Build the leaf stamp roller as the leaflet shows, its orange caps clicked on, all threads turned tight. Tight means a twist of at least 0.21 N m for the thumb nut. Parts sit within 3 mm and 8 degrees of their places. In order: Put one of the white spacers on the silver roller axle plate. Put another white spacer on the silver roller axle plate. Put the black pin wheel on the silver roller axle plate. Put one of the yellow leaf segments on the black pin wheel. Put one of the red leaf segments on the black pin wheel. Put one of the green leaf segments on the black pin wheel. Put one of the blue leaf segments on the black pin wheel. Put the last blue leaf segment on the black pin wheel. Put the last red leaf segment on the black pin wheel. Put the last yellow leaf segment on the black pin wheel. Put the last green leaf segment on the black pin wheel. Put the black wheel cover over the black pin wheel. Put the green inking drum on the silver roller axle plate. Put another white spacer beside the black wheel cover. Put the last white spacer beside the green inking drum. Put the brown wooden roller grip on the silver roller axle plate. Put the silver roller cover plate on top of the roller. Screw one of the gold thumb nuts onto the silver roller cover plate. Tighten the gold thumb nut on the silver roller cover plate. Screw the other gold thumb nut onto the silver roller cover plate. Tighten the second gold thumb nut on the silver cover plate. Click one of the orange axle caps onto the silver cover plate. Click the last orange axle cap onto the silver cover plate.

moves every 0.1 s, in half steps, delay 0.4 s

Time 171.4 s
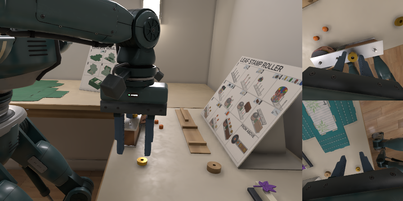C516 R491549343500600500400500507040e437484291 L485561424500600500454500411036e473485495

L500500500499386502500
L500500500499384502500e498488499
L500500500500384500500
L498500499500384500500
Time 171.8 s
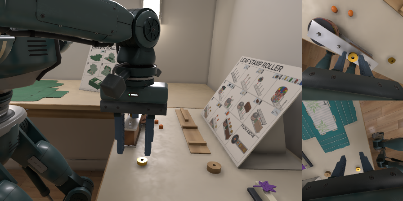C516 R492549343500600500400500507040e437484291 L485561424500600500538500408036e473484494

L498500499500386500500
L500500500500386500500
L500500500500384500500
L500500500500384500500e499486494
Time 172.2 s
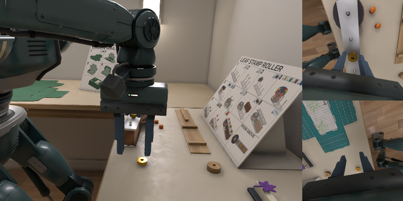C516 R491549343500600500400500507040e437484291 L485561424500600500595500469036e473482494

L500498500499384502500
L500498500497386501500
L500500500500384500500
L500500500500384500500
